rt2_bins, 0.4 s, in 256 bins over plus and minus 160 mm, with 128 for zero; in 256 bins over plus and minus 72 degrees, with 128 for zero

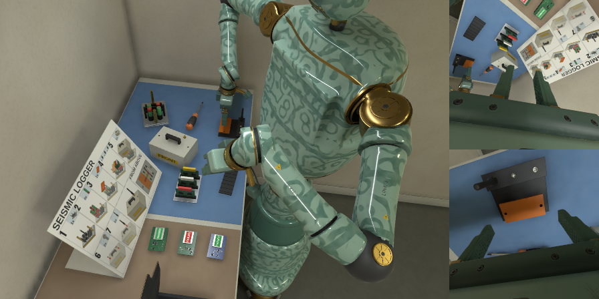R 135 -356 90, 0 -1 -100, 52 86 0, 110. L 394 121 392, 23 -48 -85, 97 0 26, 34. Base. Camera 596 579 1040, -29 -59 -75, -92 40 5

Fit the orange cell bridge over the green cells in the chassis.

0 127 126 82 128 128 128 0 128 128 128 128 128 128 176 128 128 128
